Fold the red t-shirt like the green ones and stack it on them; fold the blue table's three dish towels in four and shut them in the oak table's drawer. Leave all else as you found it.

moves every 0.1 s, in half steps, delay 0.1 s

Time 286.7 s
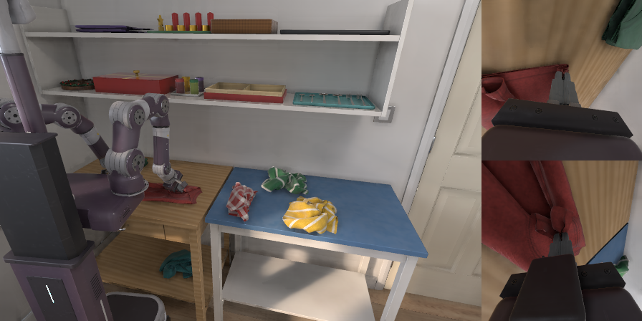C525 R424678543518582554534443575004e415561514 L358678561517582554510444582003e328570504

hold
R500498498500500500514 L500498498500500500514
R500498498500500500503 L500498498500500500504
hold
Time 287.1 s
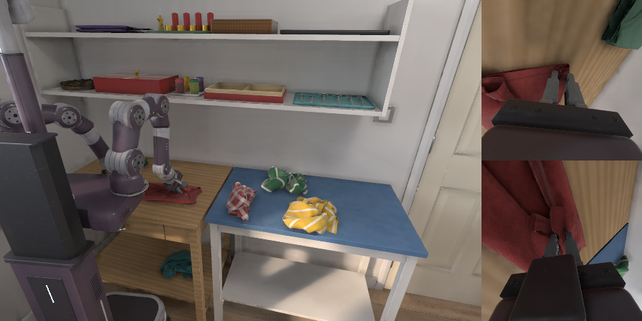C525 R424678543518582554534443575018e415561514 L358678561517582554510444582017e328570504

hold
L498498500500500500497
hold
L500500498500500500506
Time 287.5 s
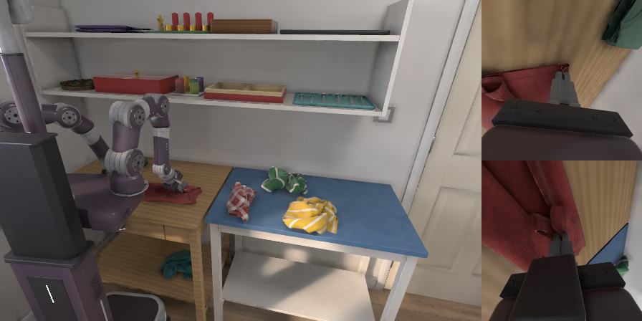C525 R424678543518582554534443575005e415561514 L358678561517582554510444582003e328570504

R498498498500500500504
hold
hold
hold
R499498494 L497498494
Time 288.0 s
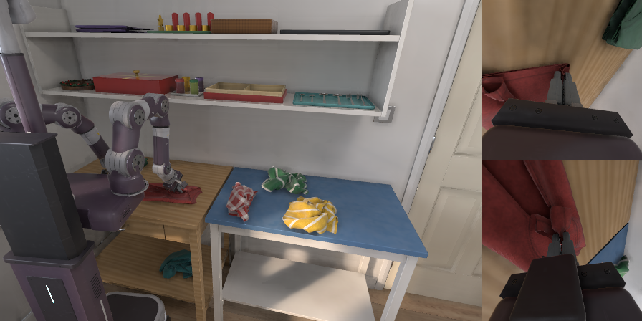C525 R424678543518582554534443575008e414561514 L358678561517582554510444582007e328570504

R500498488 L498498488
R501498480 L497498480e503496493
R499500472 L495498472
R500500465 L497500468
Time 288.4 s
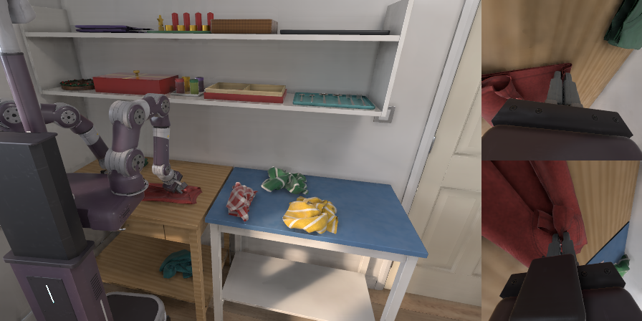C525 R424678540518582554534443575008e415561513 L358678558517582554510444582007e328570503

R499498462 L497500468
R500498465 L495500472
R501500473500500498505 L496498478500500498505
R507498481494506503500 L494498487494496501500
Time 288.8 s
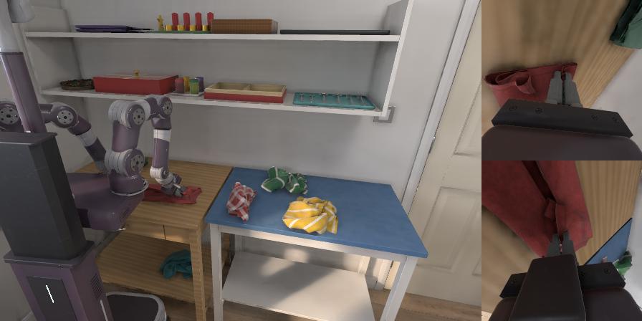C525 R424678533518582554534443575008e418562511 L357678552517582554510444582007e328569500

R508492488485512509504 L495494497483494505508
R509486492478516512500 L496488501475492506500
R511478494476516514504 L494480501472490505504
R513468494476516514500 L494470501472490505500
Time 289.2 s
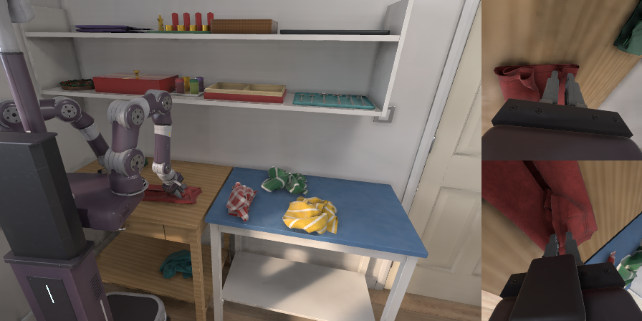C525 R426677531517588545543452577017e419557510 L357677551513588546508453588017e330564503

R515462491476518514500 L494464501473490507500
R509468494481514509500 L494472499481492505500
R504484497490506504500
Le498502498
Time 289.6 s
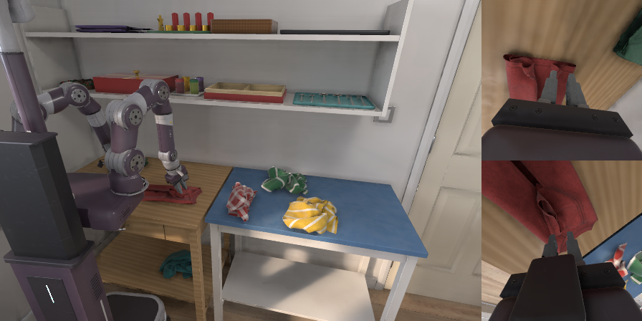C525 R429670530513595528556470577021e418546505 L356670551508595529502470595021e336552514

L497498496498500500500
hold
L498498498
hold
